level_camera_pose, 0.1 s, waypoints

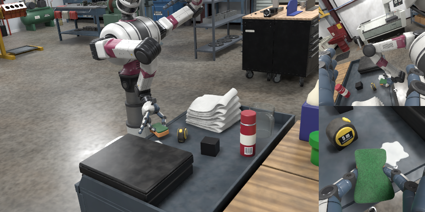R -70 765 1537, 31 67 -67, -86 -9 -49, 37, tips 0 -29 146, 23 99 132, 0 26 148, -23 96 135. L 70 183 1851, -52 20 -83, -72 42 55, 126, tips 0 76 145, 23 -74 147, 0 -74 147, -23 -74 147. Camera 813, -3 39 92, 100 8 0
R482691634531567433414491451037t500500500i500500500m500500500r500500500 L517546713448520417428542555126t500500500i500500500m500500500r500500500

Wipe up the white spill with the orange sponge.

R477691625520567429407491465022t500505499i500502498m500491498r500505496
